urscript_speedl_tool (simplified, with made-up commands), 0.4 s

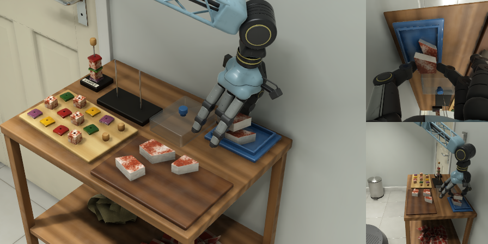R 137 893 1216, -10 99 13, -72 2 -69, 44, tips 0 -35 176, 30 105 171, 0 32 178, -30 106 170. Camera 967, 0 60 80, 100 -1 0

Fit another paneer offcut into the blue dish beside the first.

speedl(in_tool([-0.049, 0.003, 0.011, 0.00, 0.02, 0.00]), a=5)
rq_move(206)
set_thumb([0.000, 0.000, 0.000])
set_index([0.000, 0.000, 0.000])
set_middle([0.000, 0.000, 0.000])
set_ring([0.000, 0.000, 0.000])
